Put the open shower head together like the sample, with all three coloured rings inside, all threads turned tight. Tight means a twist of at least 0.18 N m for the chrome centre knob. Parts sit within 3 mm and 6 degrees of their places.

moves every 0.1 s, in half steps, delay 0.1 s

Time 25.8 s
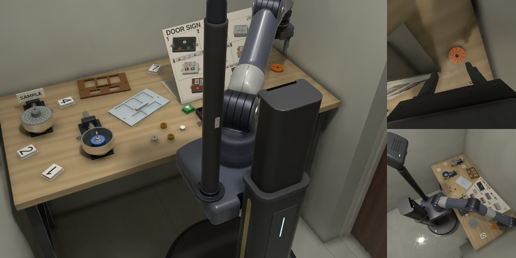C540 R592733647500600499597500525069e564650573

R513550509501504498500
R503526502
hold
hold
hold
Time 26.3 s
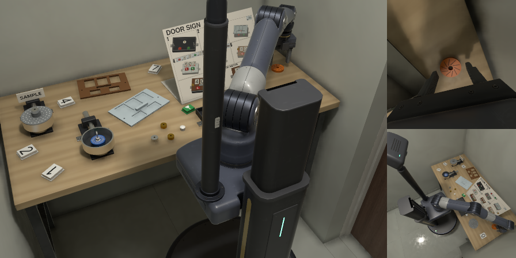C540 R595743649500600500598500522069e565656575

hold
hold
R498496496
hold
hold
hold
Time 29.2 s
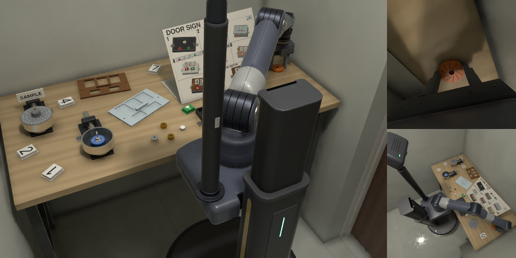C540 R594747648500600500597500523056e565656575

R476416475500492500500
R457414460500490500500
R446414449500488500500
R439424441500488500500
R433436440499486502500
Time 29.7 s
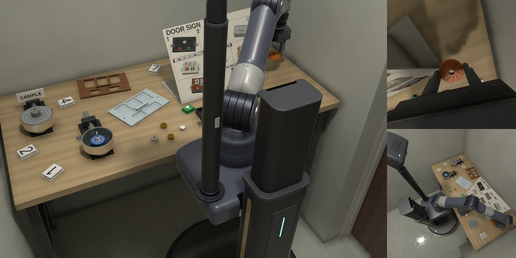C540 R583725638500600501595500532056e557633564

R429440437499484502500
R428446436498484499500
R424448434498484499500
R423452435499484502500
R422456434499484502500
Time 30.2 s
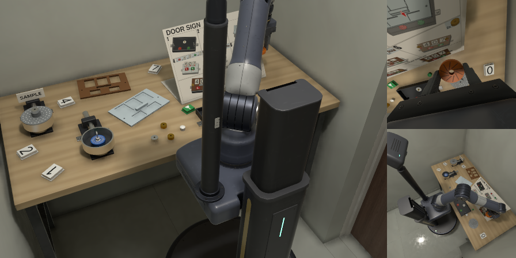C540 R562710620500600500589499546056e545614546

R422460434499484502500
R420462433499482502500
R420466433500482500500
R417468433500482500500
R417470433499480502500
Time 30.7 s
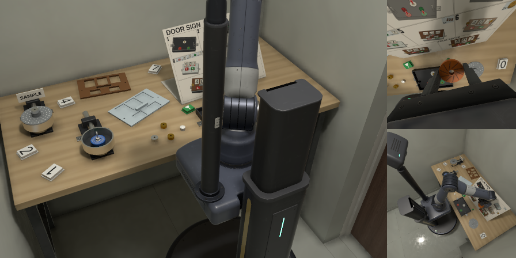C540 R540701602501600501580499560056e535604526

R417472433499480502500
R416474432499482502500
R416478432499482502500
R413480433499480502500
R412482434499480502500
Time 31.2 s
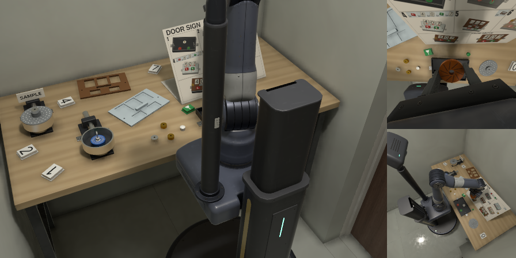C540 R517694583500600501567500574056e532600508

R413484436500480500500
R410486433500480500500
R410490433499480502500
R412492434497480500500
R412496434497480500500
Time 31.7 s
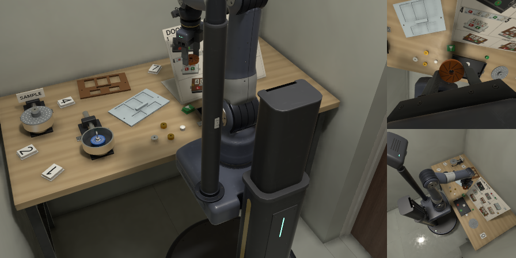C540 R493691565501600501552499585056e533599498

R411498436499482502500
R409500438499482502500
R408504436499482502500
R408508436499482502500
R408510439499482502500
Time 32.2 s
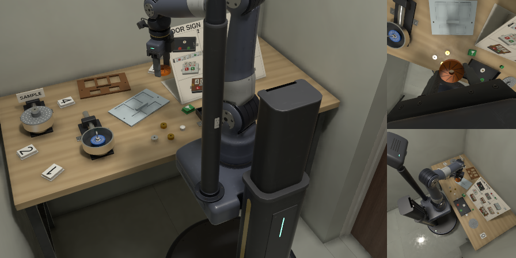C540 R468692547501600500536499593056e530599500

R408514439499482502500
R408518439499484502500
R410524440499484502500
R410528443499484502500
R410534443499486502500
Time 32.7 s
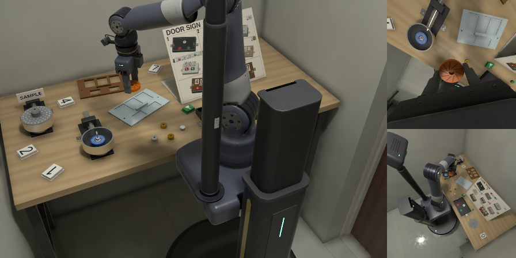C540 R444697530501600500521499598056e515602504

R412542444499486502500
R415552447499486502500
R421562453499486502500
R432572461499488502500
R446580469499490502500
